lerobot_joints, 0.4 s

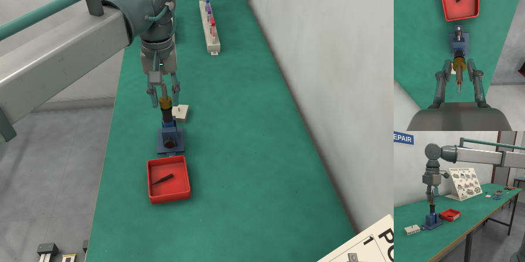R joints 37 91 217 217 0 -91 -36, 767 -534 138, 0 0 -100, 1 100 0, 35. Torso joints 659. Camera 149 -584 604, 73 -2 -68, -7 -100 -5
{"j1.pos": 36.7, "j2.pos": 91.1, "j3.pos": 217.3, "j4.pos": 216.8, "j5.pos": 0.1, "j6.pos": -91.0, "j7.pos": -36.2, "grip.pos": 36, "t1.pos": 659.2}

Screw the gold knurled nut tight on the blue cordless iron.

{"j1.pos": 36.7, "j2.pos": 91.1, "j3.pos": 217.6, "j4.pos": 217.2, "j5.pos": 0.2, "j6.pos": -91.2, "j7.pos": -95.2, "grip.pos": 37, "t1.pos": 659.2}
